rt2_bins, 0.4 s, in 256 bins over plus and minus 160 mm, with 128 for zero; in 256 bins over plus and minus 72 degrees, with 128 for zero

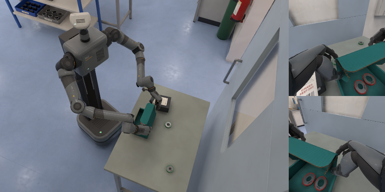R 691 -45 163, -18 47 -87, 90 44 5, 22, tips 15 20 124, 26 73 125, 6 43 74, -13 40 66. L 619 135 164, 21 -46 -86, -95 -31 -6, 22, tips 15 -19 124, 26 -73 124, 6 -44 74, -13 -40 66. Base. Camera 1119 -667 1712, -34 44 -83, 75 66 5

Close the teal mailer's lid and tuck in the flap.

0 113 122 120 129 125 128 194 129 128 128 128 128 128 128 128 128 128 128 128 113 121 119 130 125 127 194 129 128 128 128 128 128 128 128 128 128 128 128 128 128 128
